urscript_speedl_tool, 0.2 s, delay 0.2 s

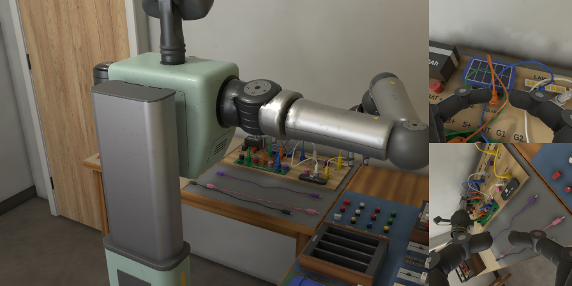R 403 566 1325, -9 71 70, 19 70 -69, 16, tips 0 -18 129, 23 103 129, 0 16 131, -23 98 133. L 255 723 1710, 31 54 78, 93 1 -37, 17, tips 0 18 129, 23 -96 135, 0 -16 131, -23 -106 126. Base. Camera 849, -1 40 92, 100 3 0

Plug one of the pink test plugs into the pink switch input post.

speedl(in_tool([0.000, 0.000, 0.000, 0.00, 0.00, 0.00]), a=5) # right
rq_move(223) # right
set_thumb([0.000, 0.000, 0.000]) # right
set_index([0.000, 0.000, 0.000]) # right
set_middle([0.000, 0.000, 0.000]) # right
set_ring([0.000, 0.000, 0.000]) # right
speedl(in_tool([0.020, 0.002, -0.027, 0.00, 0.00, 0.00]), a=5) # left
rq_move(222) # left
set_thumb([0.000, 0.000, 0.000]) # left
set_index([0.000, 0.000, 0.000]) # left
set_middle([0.000, 0.000, 0.000]) # left
set_ring([0.000, 0.000, 0.000]) # left
set_base([0.000, 0.000, 0.00])
